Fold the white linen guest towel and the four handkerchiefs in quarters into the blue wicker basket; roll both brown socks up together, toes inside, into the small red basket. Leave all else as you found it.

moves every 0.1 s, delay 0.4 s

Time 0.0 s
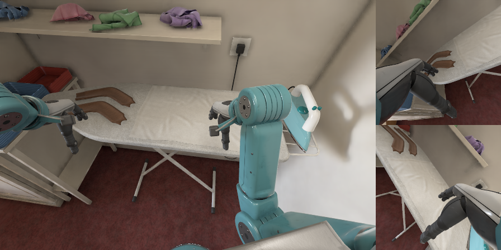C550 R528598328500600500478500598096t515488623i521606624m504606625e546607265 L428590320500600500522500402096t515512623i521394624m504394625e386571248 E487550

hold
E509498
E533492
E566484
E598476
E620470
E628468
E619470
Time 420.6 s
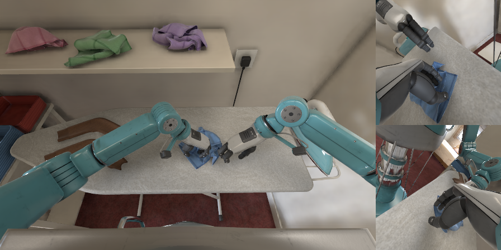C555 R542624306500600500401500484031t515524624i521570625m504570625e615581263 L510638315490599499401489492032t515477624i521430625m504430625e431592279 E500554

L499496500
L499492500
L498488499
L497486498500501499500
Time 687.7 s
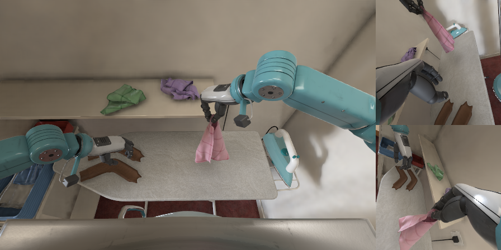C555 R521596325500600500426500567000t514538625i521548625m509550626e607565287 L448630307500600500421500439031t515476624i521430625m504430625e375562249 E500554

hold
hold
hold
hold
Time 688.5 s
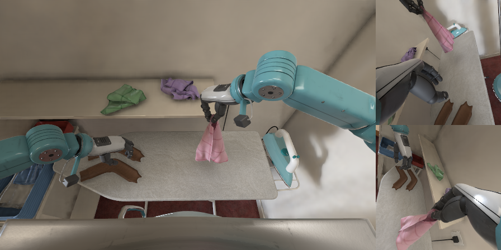C555 R521596325500600500426500567000t514538625i521548625m509550626e607565287 L448630307500600500421500439031t515476624i521430625m504430625e375562249 E500554

hold
hold
hold
hold
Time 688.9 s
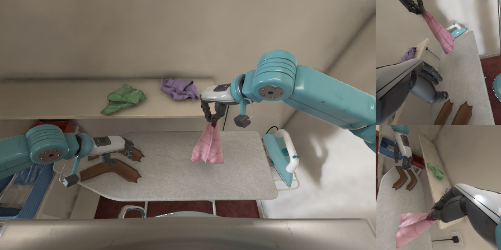C555 R521596325500600500426500567000t514538625i521548625m509550626e607565287 L448630307500600500421500439031t515476624i521430625m504430625e375562249 E500554

hold
hold
hold
hold
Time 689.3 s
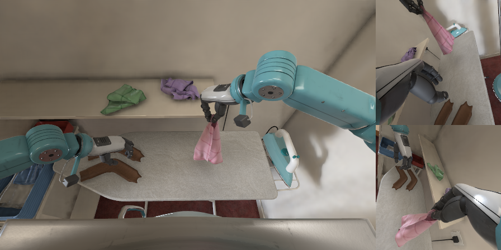C555 R521596325500600500426500567000t514538625i521548625m509550626e607565287 L448630307500600500421500439031t515476624i521430625m504430625e375562249 E500554

hold
hold
hold
hold
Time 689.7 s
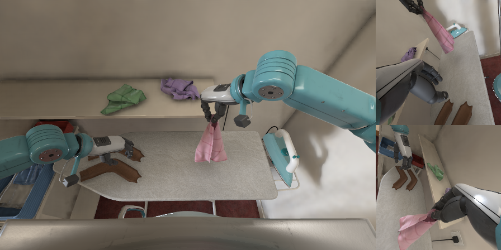C555 R521596325500600500426500567000t514538625i521548625m509550626e607565287 L448630307500600500421500439031t515476624i521430625m504430625e375562249 E500554

hold
hold
hold
hold
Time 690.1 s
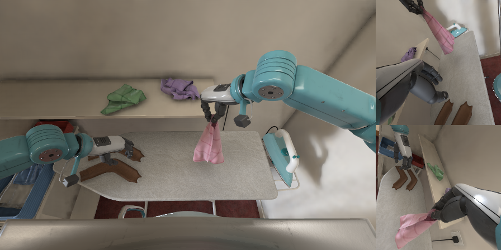C555 R521596325500600500426500567000t514538625i521548625m509550626e607565287 L448630307500600500421500439031t515476624i521430625m504430625e375562249 E500554

hold
hold
hold
hold
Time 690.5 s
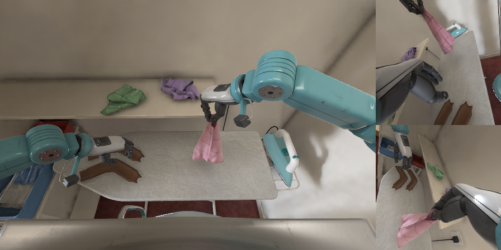C555 R521596325500600500426500567000t514538625i521548625m509550626e607565287 L448630307500600500421500439031t515476624i521430625m504430625e375562249 E500554

hold
hold
hold
hold
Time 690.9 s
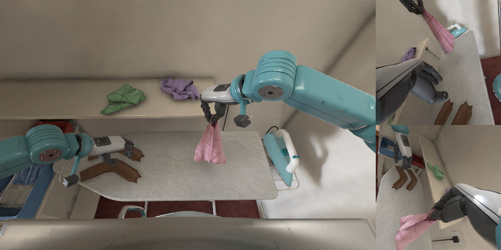C555 R521596325500600500426500567000t514538625i521548625m509550626e607565287 L448630307500600500421500439031t515476624i521430625m504430625e375562249 E500554

hold
hold
hold
hold
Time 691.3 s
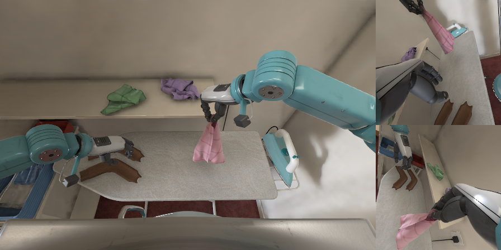C555 R521596325500600500426500567000t514538625i521548625m509550626e607565287 L448630307500600500421500439031t515476624i521430625m504430625e375562249 E500554

hold
hold
hold
hold
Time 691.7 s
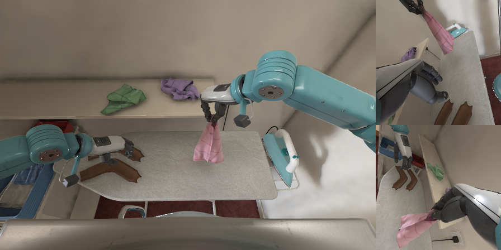C555 R521596325500600500426500567000t514538625i521548625m509550626e607565287 L448630307500600500421500439031t515476624i521430625m504430625e375562249 E500554

hold
hold
hold
hold
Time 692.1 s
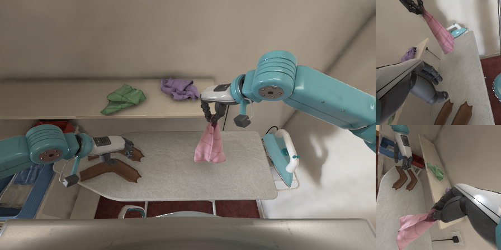C555 R521596325500600500426500567000t514538625i521548625m509550626e607565287 L448630307500600500421500439031t515476624i521430625m504430625e375562249 E500554

hold
hold
hold
hold
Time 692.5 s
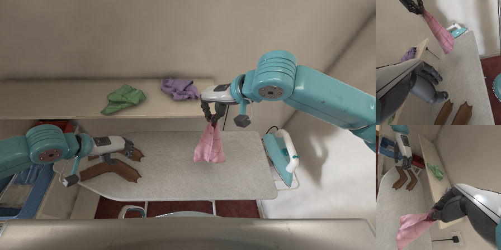C555 R521596325500600500426500567000t514538625i521548625m509550626e607565287 L448630307500600500421500439031t515476624i521430625m504430625e375562249 E500554

hold
hold
hold
Le499496502
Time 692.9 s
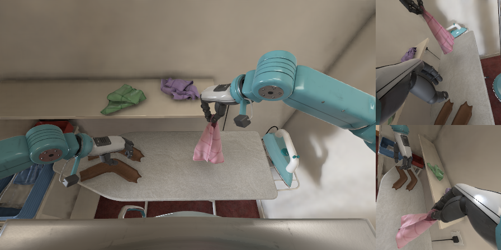C555 R521596325500600500426500567000t514538625i521548625m509550626e607565287 L448630307500600500421500439031t515476624i521430625m504430625e375562249 E500554

hold
Le499494505
L505502498501500501500
L512505496502499501500
L520509493502498502500
L527511491503498503500
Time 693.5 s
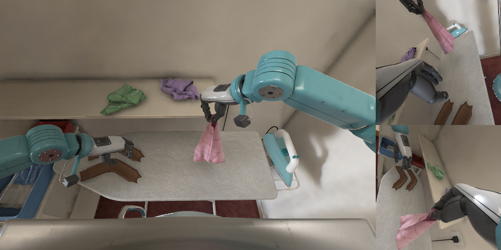C555 R521596325500600500426500567000t514538625i521548625m509550626e607565287 L448630308500600500421500439031t515476624i521430625m504430625e375561250 E500554

L533513491505497504500
L538515491505497505500
L540515491505497505500
L540514492506497505500
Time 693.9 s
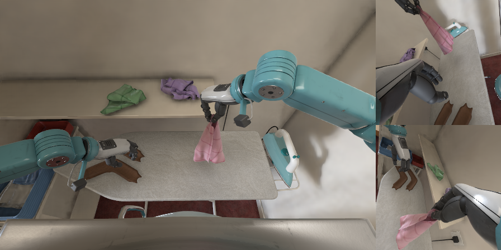C555 R521596325500600500426500567000t514538625i521548625m509550626e607565287 L453632306498600502422500438031t515476624i521430625m504430625e377564251 E500554

L540514493506497504500
L541514495506497504500e541534503
L542513496505497505500e545530505
L543512498505497505500
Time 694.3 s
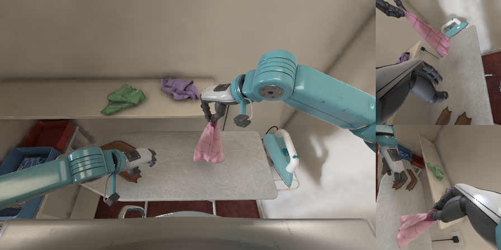C555 R521596325500600500426500567000t514538625i521548625m509550626e607565287 L466637303492599508424499435031t515476624i521430625m504430625e388581254 E500554

L547512499505497504500
L551512500504496504500
L553511501504496504500
L553510502504497504500e559509505
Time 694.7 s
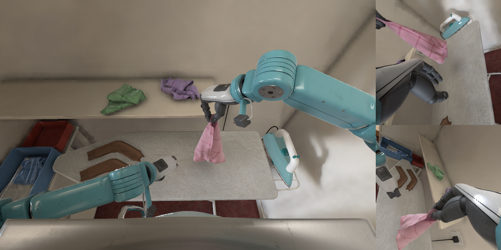C555 R521596325500600500426500567000t514538625i521548625m509550626e607565288 L484644300485598516427500431031t515476624i521430625m504430625e406596255 E500554

L550510503504497504500e556503506
L544510504504497504500e551499504
L534509505504497504500e541495507
L524508507504497504500e530491512
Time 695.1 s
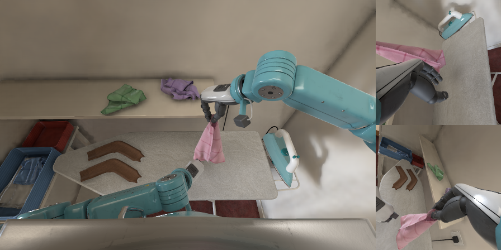C555 R521596325500600500426500567000t514538625i521548625m509550626e607565287 L507650301476595522432500427031t515476624i521430625m504430625e431606256 E500554

L511507514504498503500e518490518
L502505521503500503500e508489521
L497504522502500502500e502489521
L496502519501500502500e500490519
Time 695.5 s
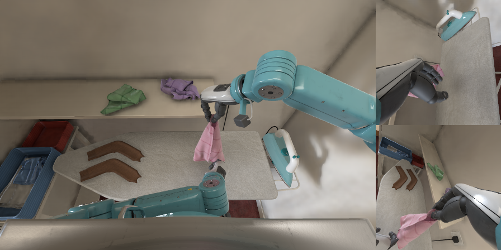C555 R521596325500600500426500567000t514538625i521548625m509550626e607565287 L526654302468591526436499423031t515476624i521430625m504430625e453605258 E500554

L496501511e499494512
hold
hold
L500500500
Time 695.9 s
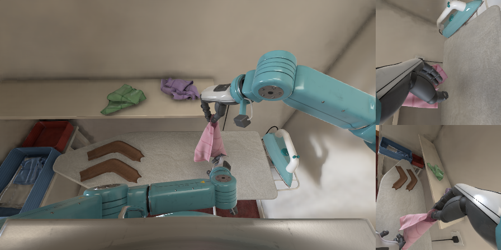C555 R521596325500600500426500567000t514538625i521548625m509550626e607565287 L528656310463588530437500422031t515476624i521430625m504430625e459601266 E500554

hold
hold
hold
hold
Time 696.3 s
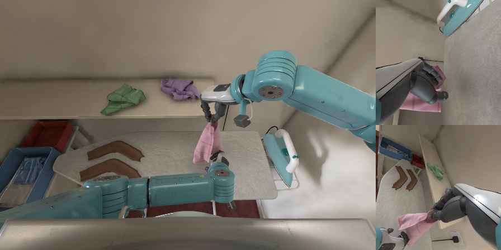C555 R521596325500600500426500567000t514538625i521548625m509550626e607565287 L527656313462588530437499422031t515476624i521430625m504430625e458599270 E500554

hold
hold
hold
hold
